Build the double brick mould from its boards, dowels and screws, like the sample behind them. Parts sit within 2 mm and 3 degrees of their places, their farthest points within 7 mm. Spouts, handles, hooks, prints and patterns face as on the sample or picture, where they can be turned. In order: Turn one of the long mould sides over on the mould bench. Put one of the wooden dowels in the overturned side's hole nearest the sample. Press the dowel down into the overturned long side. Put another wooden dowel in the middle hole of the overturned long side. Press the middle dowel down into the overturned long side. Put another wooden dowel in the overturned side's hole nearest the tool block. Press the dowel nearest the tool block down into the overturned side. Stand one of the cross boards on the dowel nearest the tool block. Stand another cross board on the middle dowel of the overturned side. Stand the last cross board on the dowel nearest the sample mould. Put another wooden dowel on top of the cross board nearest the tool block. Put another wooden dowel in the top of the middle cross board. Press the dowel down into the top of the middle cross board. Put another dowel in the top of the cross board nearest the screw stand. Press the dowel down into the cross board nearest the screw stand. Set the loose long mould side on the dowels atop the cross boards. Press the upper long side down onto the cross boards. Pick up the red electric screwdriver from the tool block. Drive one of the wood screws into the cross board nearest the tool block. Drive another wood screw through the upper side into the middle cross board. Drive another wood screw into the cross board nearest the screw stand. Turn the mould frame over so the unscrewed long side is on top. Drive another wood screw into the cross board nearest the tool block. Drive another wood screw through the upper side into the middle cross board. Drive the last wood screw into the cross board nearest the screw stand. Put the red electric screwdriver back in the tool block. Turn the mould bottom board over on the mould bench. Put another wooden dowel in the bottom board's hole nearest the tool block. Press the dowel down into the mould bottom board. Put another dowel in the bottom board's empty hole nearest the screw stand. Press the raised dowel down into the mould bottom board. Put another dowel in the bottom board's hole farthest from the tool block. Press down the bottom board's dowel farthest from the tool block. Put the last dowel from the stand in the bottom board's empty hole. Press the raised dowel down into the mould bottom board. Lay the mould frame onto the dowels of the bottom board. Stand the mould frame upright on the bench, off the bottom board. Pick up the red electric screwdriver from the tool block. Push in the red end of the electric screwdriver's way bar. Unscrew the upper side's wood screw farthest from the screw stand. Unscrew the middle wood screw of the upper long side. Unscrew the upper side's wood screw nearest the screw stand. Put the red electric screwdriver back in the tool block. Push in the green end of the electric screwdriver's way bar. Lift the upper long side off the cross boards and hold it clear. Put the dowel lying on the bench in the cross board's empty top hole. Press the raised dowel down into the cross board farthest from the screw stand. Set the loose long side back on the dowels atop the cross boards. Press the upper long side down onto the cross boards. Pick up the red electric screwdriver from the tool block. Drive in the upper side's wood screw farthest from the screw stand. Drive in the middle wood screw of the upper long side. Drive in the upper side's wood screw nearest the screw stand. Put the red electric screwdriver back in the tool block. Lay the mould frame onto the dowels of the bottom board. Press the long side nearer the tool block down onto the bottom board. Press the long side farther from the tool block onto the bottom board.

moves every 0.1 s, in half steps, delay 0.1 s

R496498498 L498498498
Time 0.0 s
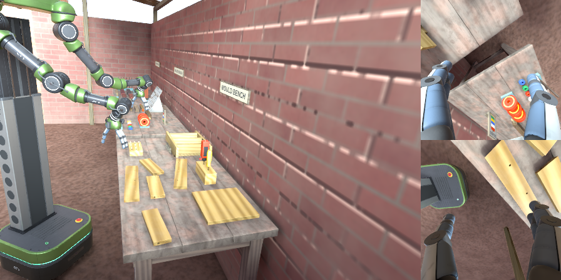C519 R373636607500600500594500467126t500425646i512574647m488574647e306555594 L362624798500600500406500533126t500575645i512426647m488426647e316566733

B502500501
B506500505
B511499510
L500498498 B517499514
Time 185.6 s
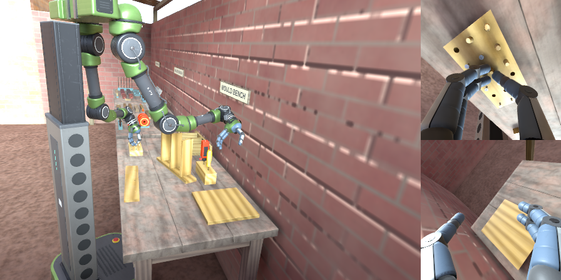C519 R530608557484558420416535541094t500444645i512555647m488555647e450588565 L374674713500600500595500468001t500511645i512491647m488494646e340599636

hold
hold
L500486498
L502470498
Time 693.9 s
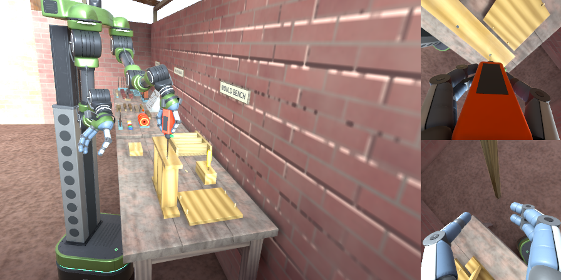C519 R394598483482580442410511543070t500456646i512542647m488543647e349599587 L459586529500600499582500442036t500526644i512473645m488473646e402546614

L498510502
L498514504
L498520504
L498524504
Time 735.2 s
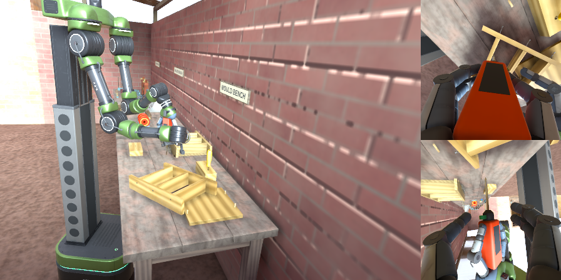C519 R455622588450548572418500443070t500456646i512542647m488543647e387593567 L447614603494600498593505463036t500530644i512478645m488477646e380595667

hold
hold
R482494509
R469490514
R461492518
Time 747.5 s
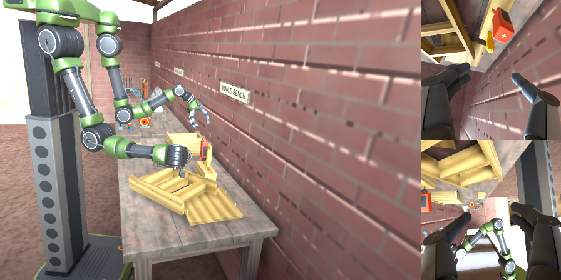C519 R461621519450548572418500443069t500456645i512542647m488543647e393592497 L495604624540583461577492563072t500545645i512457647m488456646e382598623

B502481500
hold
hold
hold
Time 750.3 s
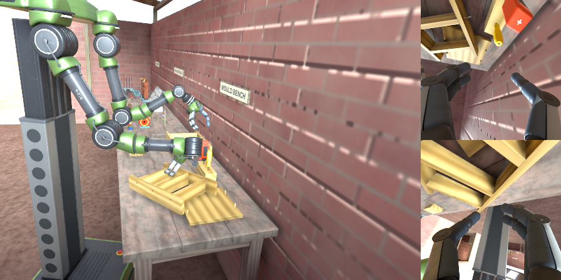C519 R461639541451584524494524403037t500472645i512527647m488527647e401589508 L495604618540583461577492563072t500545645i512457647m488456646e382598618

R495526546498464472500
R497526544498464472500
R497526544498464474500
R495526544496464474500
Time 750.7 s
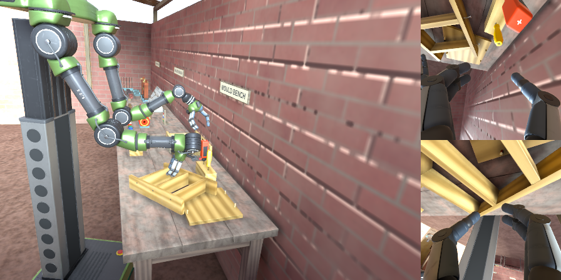C519 R461644549461591513519522404038t500472645i512527647m488527647e400589512 L495604618540583461577492563072t500545645i512457647m488456646e382598618

R495526544496464474500
R495526544498462472500
R495526544498462472500
R495526544498464472500
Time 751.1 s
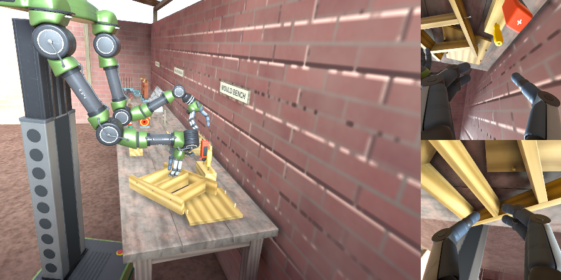C519 R461649555472596505540516410038t500472645i512527647m488527647e399589516 L495604618540583461577492563072t500545645i512457647m488456646e382598618

R495528544498464472500
R494528542498464472500
R494528542498464474500
R494526542498464474500
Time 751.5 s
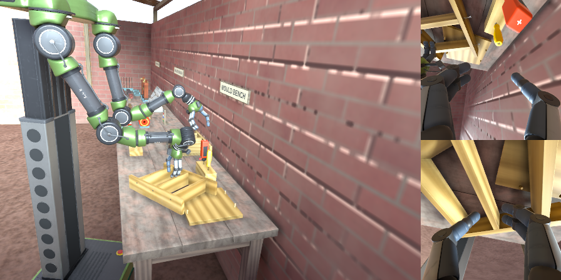C519 R460654563488599499561506421038t500472645i512527647m488527647e397590520 L495604618540583461577492563072t500545645i512457647m488456646e382598618

R494524540498464474500
R496516528499476482500
R497508514499488490500
hold
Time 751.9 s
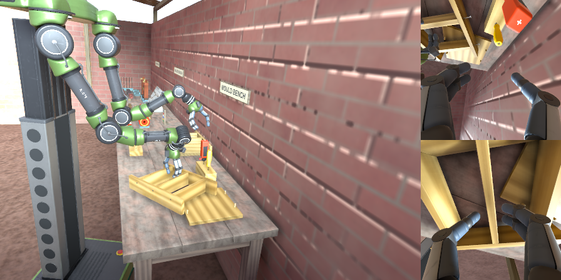C519 R460658571504600497577495436038t500472645i512527647m488527647e394590523 L495604618540583461577492563072t500545645i512457647m488456646e382598618

hold
hold
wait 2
R498498496
hold
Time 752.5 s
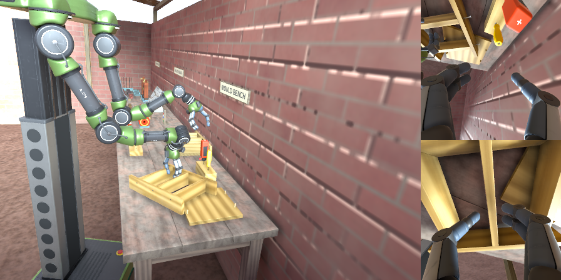C519 R460659571505600497577494436038t500472645i512527647m488527647e394590523 L495604618540583461577492563072t500545645i512457647m488456646e382598618

R498500494
R498500496
hold
hold
R500522498t500503500i500497500m500497500
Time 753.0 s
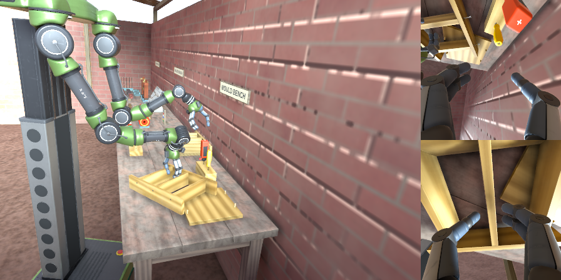C519 R460659570505600497577494436038t500472645i512527647m488527647e394590523 L495604618540583461577492563072t500545645i512457647m488456646e382598618

R502544498t500508498i500494499m500494499
R502560498t500503500i500497500m500498500
R502562498t500510497i500492498m500493498
R502554498t500498501i500501500m500501500
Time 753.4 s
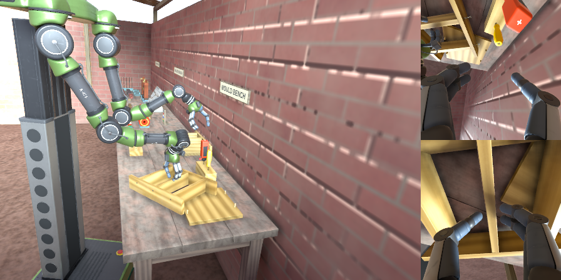C519 R461665570505600497577495436029t500477645i512523646m488523646e395589524 L495604618540583461577492563072t500545645i512457647m488456646e382598618

R500544496
R500526496m500503501
Ri500502501
R498502498
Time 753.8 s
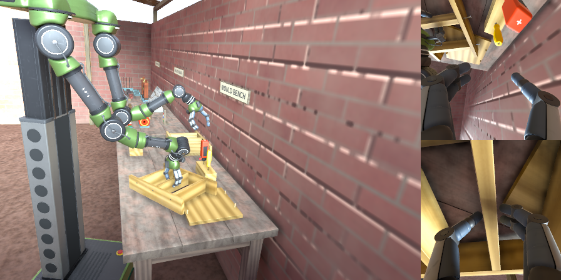C519 R461673570505600497577495436030t500476645i512523646m488523646e398588525 L495604618540583461577492563072t500545645i512457647m488456646e382598618

hold
hold
Rt500505500i500495500m500496500
hold
Rt500505500i500495500m500496500
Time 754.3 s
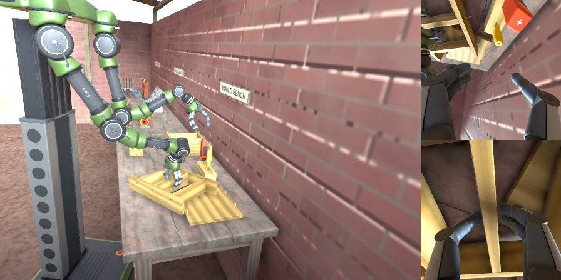C519 R461674570505600497577494436028t500477645i512522647m488522646e398588525 L495604618540583461577492563072t500545645i512457647m488456646e382598618

Rt500505500i500495500m500496500
Rt500505500i500495500m500496500
Rt500505500i500495500m500496500
Rt500505500i500494500m500496500
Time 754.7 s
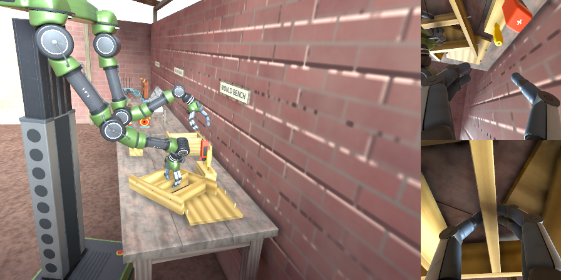C519 R461674570505600497577494436017t500483646i512517647m488518646e398588525 L495604618540583461577492563072t500545645i512457647m488456646e382598618

Rt500500499i500499500m500496500
Rt500506498i500494498m500496499
Rt500519491i500485493m500487495
Rt500530483i500476488m500478489
Rt500532480i500473486m500475487
Rt500531481m500476488
hold
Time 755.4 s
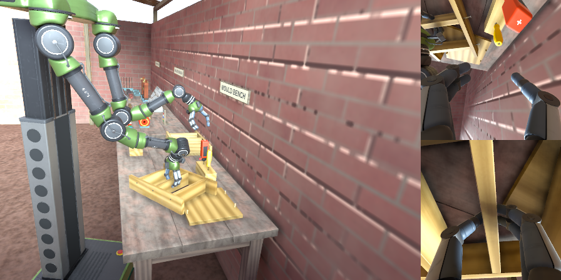C519 R461674570505600497577494436011t500486644i512515646m488515646e398588525 L495604618540583461577492563072t500545645i512457647m488456646e382598618

Rt500530482
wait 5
R500494500
hold
hold
R500488498
R500478498
R498468498
R498456500
R498448500
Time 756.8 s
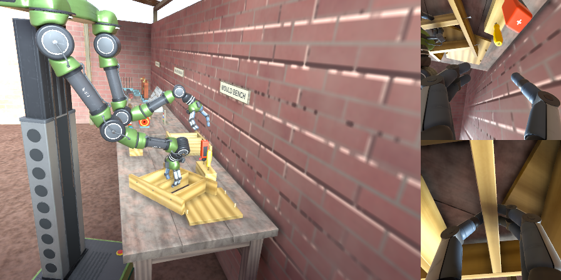C519 R461672570505600497577494436011t500486644i512515646m488515646e397589524 L495604618540583461577492563072t500545645i512457647m488456646e382598618

R498434500
R498434500
R498440500
R498456500
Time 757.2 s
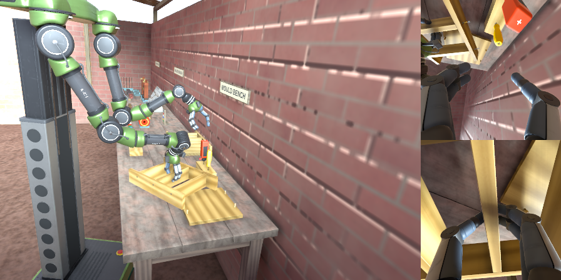C519 R461664570505600497577494436012t500486644i512515646m488515646e395590524 L495604618540583461577492563072t500545645i512457647m488456646e382598618

R498466498
R498476498
hold
hold
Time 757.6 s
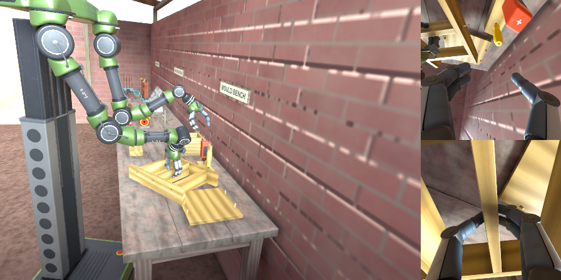C519 R461659570505600497577494436012t500486644i512515646m488515646e394590523 L495604618540583461577492563072t500545645i512457647m488456646e382598618

Rt500530483m500475488
hold
hold
hold
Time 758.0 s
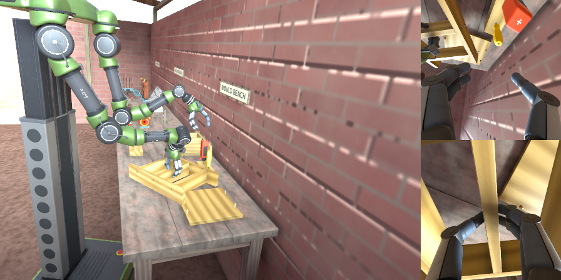C519 R461659570505600497577495436012t500486644i512515646m488515646e394590523 L495604618540583461577492563072t500545645i512457647m488456646e382598618

hold
hold
hold
hold
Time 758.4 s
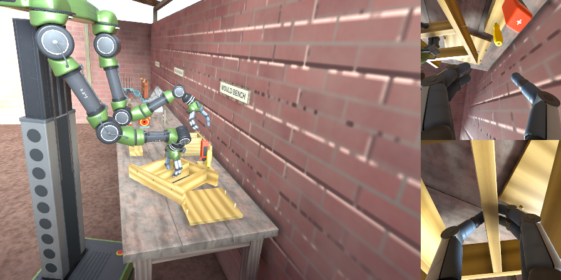C519 R461659570505600497577495436012t500486644i512515646m488515646e394590523 L495604618540583461577492563072t500545645i512457647m488456646e382598618

R514476473509504487500 L480490469508506506500t500505500i500494500m500494500
R531464446519508475500 L465482442515510511500t500510500i500489500m500490500
R540454428526512466500 L453476419521514515500i500490500
R538452426528512462500 L449476413523514517500m500494500
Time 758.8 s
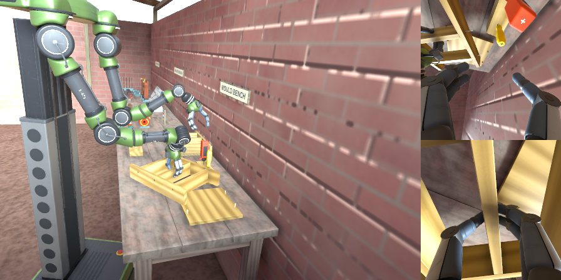C519 R464657567511599501575493434012t500486644i512515647m488515646e392592520 L493603615537585463579492560080t500549645i512452647m488452647e382598617

R530456432526512462500 L449476413523516517500
R525458442526512460500 L449476415523516517500
R519462451526512462500 L449476417521516517500
R514462459526512462500t500529483m500474486 L449476419521516517500
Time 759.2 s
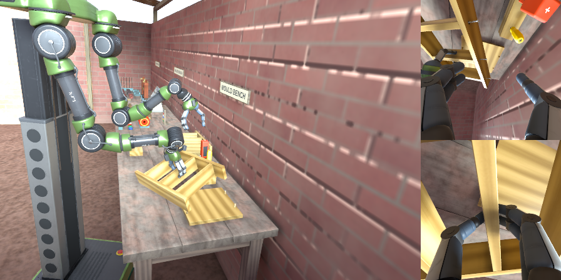C519 R471651555533593516568489428012t500486644i512515646m488515646e381596511 L484599600525593473585492552092t500555645i512446647m488447647e384598613

R506466464526514462500 L451476417521516517500
R500468470526514460500 L451478417523514517500
R492472474526514460500 L449478415523514517500
R487474483526512460500 L449478415523516517500
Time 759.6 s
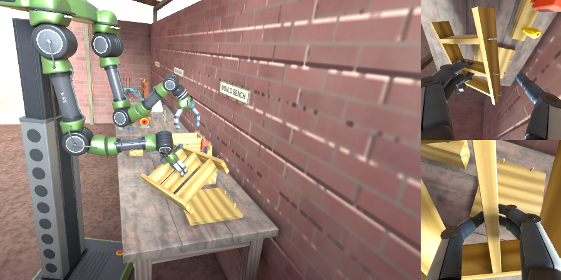C519 R474646549554580526559486421012t500486644i512515646m488515646e368599507 L476596586514598484590494543092t500555645i512446647m488446647e388596608

R479478491526512462500 L449476417521516517500
R474480498528512462500 L451478423519514517500
R468482504528512462500 L465484446513510511500
R463484510528514462500
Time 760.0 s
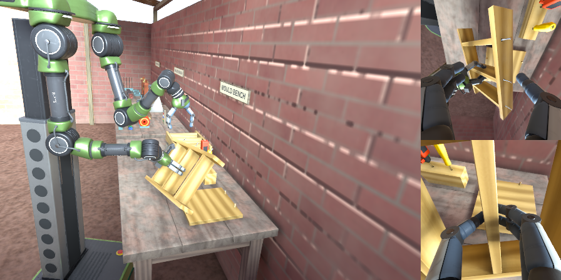C519 R472643547572561533550487414011t500486644i512515646m488515646e354600505 L467592571503600497594498534092t500555645i512446647m488446647e392594599

R455486519526514462500 L492498494502502502500
R449488527526514462500
R442490533526512460500
R438492538526512460500
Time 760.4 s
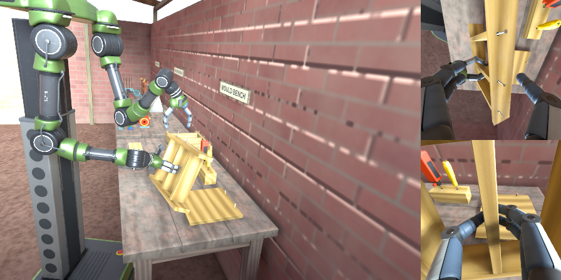C519 R466641550586537534540492409011t500486644i512515646m488515646e341598503 L465591568500600500595500532092t500555645i512446647m488446647e393593597

R430496544526512460500 L498498500
R429502546526512462500
R440526538520510471500
R457544527513506481500
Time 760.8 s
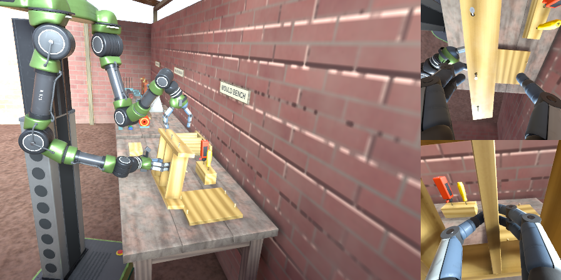C519 R453641558595508531531499405011t500486644i512515646m488515646e335596496 L465591568500600500595500532092t500555645i512446647m488446647e394593597

R479536513507504490500
R490514509
hold
hold
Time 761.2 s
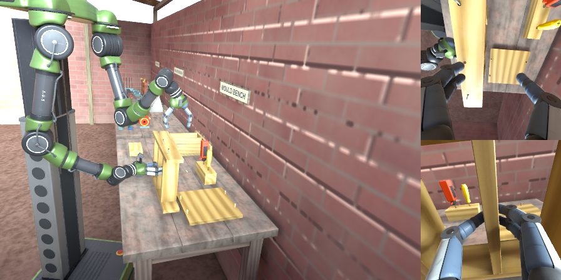C519 R450647560596502529529502404011t500487644i512515646m488515646e338597495 L465591568500600500595500532092t500555645i512446647m488446647e394593597

hold
hold
R498494500
hold
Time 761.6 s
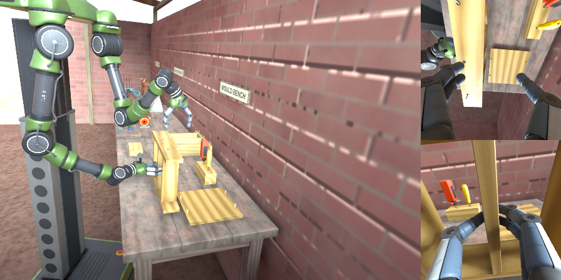C519 R450647560596501529529502404011t500487644i512515646m488515646e338597495 L465591568500600500595500532092t500555645i512446647m488446647e394593597

hold
hold
hold
hold
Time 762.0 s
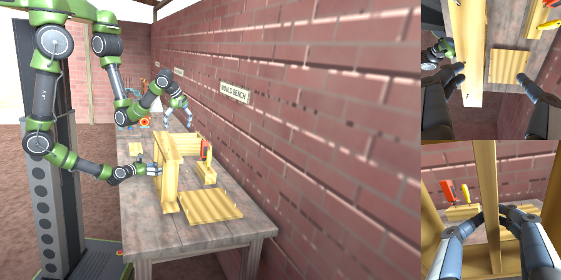C519 R450647560596501529529502404011t500487644i512515646m488515646e338597496 L465591568500600500595500532092t500555645i512446647m488446647e394593597

hold
hold
Rt500528484i500473486
hold
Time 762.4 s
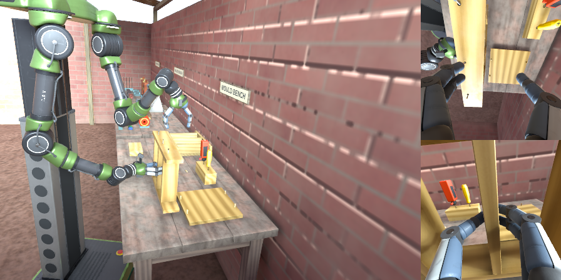C519 R450647560596501529529502404011t500487644i512515646m488515646e338597496 L465591568500600500595500532092t500555645i512446647m488446647e394593597

hold
hold
hold
hold
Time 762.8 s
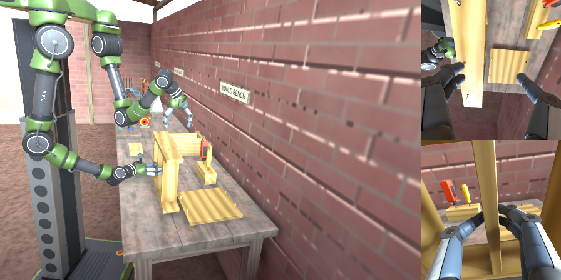C519 R450647560596501529529502404011t500486644i512515646m488515646e338597496 L465591568500600500595500532092t500555645i512446647m488446647e394593597

hold
R498506502498500496500
R498518502
R498528502498502494500
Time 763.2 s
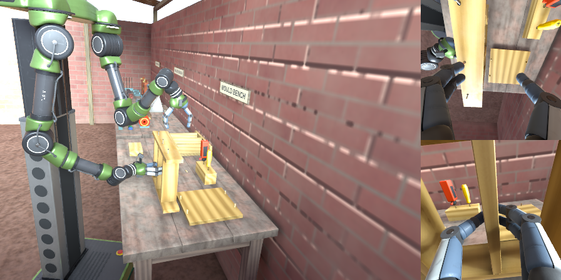C519 R450647560596501529529501404011t500486644i512515646m488515646e338597496 L465591568500600500595500532092t500555645i512446647m488446647e394593597

R498528500
R496528500
R498522500
R498514500
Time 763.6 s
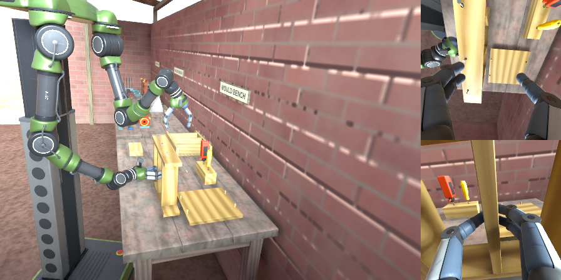C519 R450653560596499528528500404011t500486644i512515646m488515646e342598497 L465591568500600500595500532092t500555645i512446647m488446647e394593597

hold
R496500500
hold
hold
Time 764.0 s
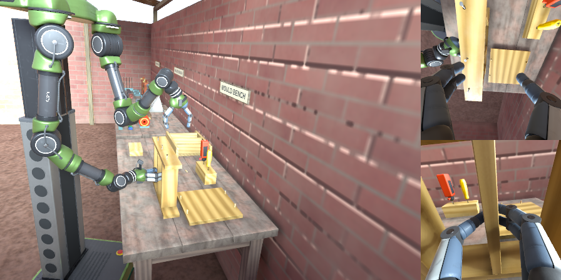C519 R450655560596499528528500404011t500486644i512515646m488515646e344598498 L465591568500600500595500532092t500555645i512446647m488446647e394593597

L474512532
L450526563
L429538586
L423540593
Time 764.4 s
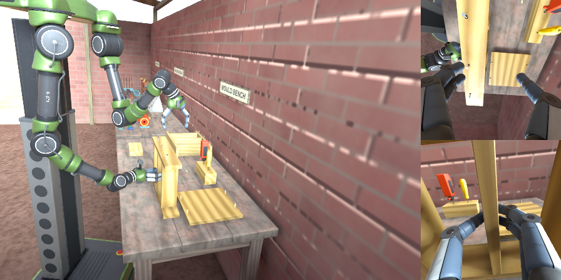C519 R450655560596499528528500404011t500486644i512515646m488515646e343598498 L460594574500600500595500532092t500555645i512446647m488446647e389595600

L423540591
L425540591
L427540586
R498500500 L431540582
